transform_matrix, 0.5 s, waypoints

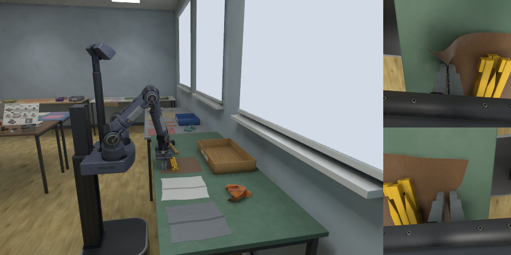R 379 -124 13, 0 0 -100, -100 0 0, 9. L 378 14 13, 0 0 -100, 100 1 0, 2. Base. Camera 312 -1622 688, 17 95 -25, 99 -17 0
right matrix: 0.003 -1.000 0.001 0.379 -1.000 -0.003 0.003 -0.124 -0.003 -0.001 -1.000 0.013; gripper: 0.009
left matrix: -0.009 1.000 -0.002 0.378 1.000 0.009 -0.002 0.014 -0.002 -0.002 -1.000 0.013; gripper: 0.002
base: 0.000 0.000 0.000

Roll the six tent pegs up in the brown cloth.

right matrix: 0.009 -0.999 -0.033 0.382 -1.000 -0.009 -0.003 -0.126 0.003 0.033 -0.999 0.022; gripper: 0.007
left matrix: -0.009 0.999 -0.035 0.381 1.000 0.009 0.004 0.016 0.004 -0.035 -0.999 0.022; gripper: 0.006
base: 0.000 0.000 -0.001
